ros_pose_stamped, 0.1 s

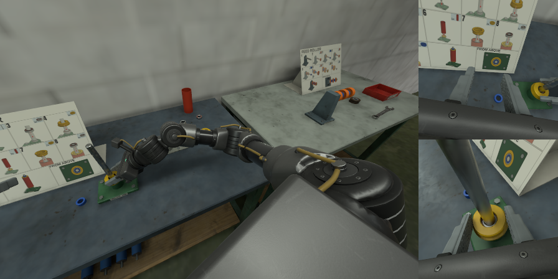R 587 14 76, 44 71 -56, 85 -53 0, 50. L 604 223 213, 75 -34 -56, -41 -91 0, 41. Base. Head -39 44. Camera 114 -52 567, 56 -46 -69, -63 -77 0
right_pose: {position: {x: 0.5872, y: 0.0143, z: 0.0758}, orientation: {x: -0.772, y: -0.427, z: -0.411, w: 0.229}}
right_gripper: {position: 0.0497}
left_pose: {position: {x: 0.6043, y: 0.2230, z: 0.2133}, orientation: {x: 0.863, y: -0.187, z: 0.459, w: 0.100}}
left_gripper: {position: 0.0415}
base: {forward: 0.0000, left: 0.0000, turn_left: 0.000}
head: {pan: -0.684, tilt: 0.763}

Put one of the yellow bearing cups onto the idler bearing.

right_pose: {position: {x: 0.5873, y: 0.0143, z: 0.0756}, orientation: {x: -0.772, y: -0.427, z: -0.411, w: 0.230}}
right_gripper: {position: 0.0729}
left_pose: {position: {x: 0.6042, y: 0.2228, z: 0.2134}, orientation: {x: 0.863, y: -0.187, z: 0.459, w: 0.100}}
